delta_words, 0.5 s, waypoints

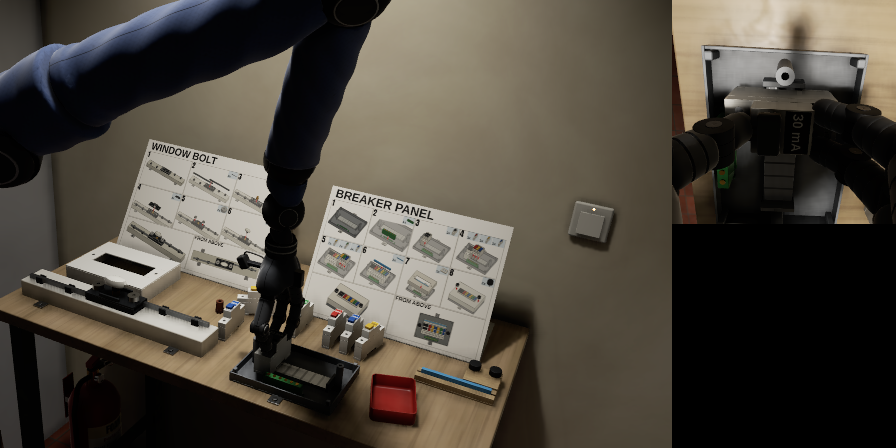R -50 749 1160, 0 100 0, 40 0 91, 40, tips 0 -33 176, 15 29 177, -15 29 177. Base. Camera 829, 4 40 92, 100 -9 0

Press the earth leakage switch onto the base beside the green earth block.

R down 8 away 1 tipaway 0 close 15t500512497i500491498m500491498
